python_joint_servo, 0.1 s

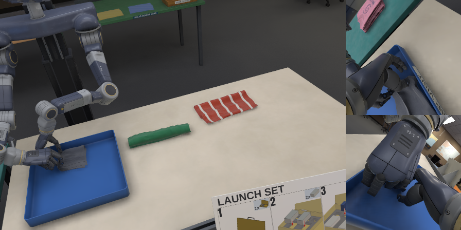R joints 16 45 -24 52 72 -93 -83, 541 -80 34, -6 31 -95, 0 95 31, 29, tips 15 25 124, 24 68 125, 6 69 126, -10 41 64, -21 40 58. L joints -4 52 -55 70 50 -85 -35, 462 -82 34, 6 31 -95, 0 95 31, 29, tips 15 -25 124, 24 -69 125, 6 -69 125, -10 -41 64, -22 -39 60. Torso joints 539. Base. Camera 1551 223 916, -77 19 -60, 31 95 -10
right.servo_j([0.276, 0.785, -0.420, 0.915, 1.253, -1.623, -1.442])
right.gripper.move(0.029)
right.move_thumb(0.015, 0.025, 0.124)
right.move_index(0.024, 0.068, 0.125)
right.move_middle(0.006, 0.069, 0.126)
right.move_ring(-0.010, 0.041, 0.064)
right.move_little(-0.021, 0.040, 0.058)
left.servo_j([-0.068, 0.912, -0.956, 1.227, 0.866, -1.486, -0.610])
left.gripper.move(0.029)
left.move_thumb(0.015, -0.025, 0.124)
left.move_index(0.024, -0.069, 0.125)
left.move_middle(0.006, -0.069, 0.125)
left.move_ring(-0.010, -0.041, 0.064)
left.move_little(-0.022, -0.039, 0.060)
torso.move(0.539)
base.move(0.000, 0.000, 0.000)

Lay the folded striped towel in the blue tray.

right.servo_j([0.284, 0.822, -0.472, 0.996, 1.157, -1.660, -1.333])
right.gripper.move(0.028)
right.move_thumb(0.015, 0.025, 0.125)
right.move_ring(-0.010, 0.041, 0.065)
right.move_little(-0.021, 0.040, 0.059)
left.servo_j([-0.023, 0.865, -0.905, 1.291, 0.912, -1.422, -0.652])
left.move_index(0.024, -0.068, 0.125)
left.move_ring(-0.010, -0.041, 0.065)
